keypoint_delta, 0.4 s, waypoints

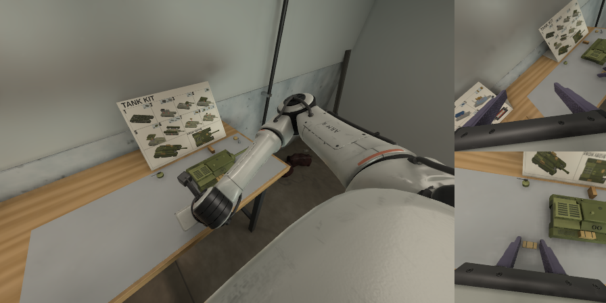R -113 493 261, -33 84 44, 80 0 61, 49. L -471 160 66, -23 66 71, 96 25 7, 128. Base. Camera 511, 0 67 75, 100 0 0

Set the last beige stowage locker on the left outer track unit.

R499497500515500510489500490 L500500500500500499500499500 B500500500
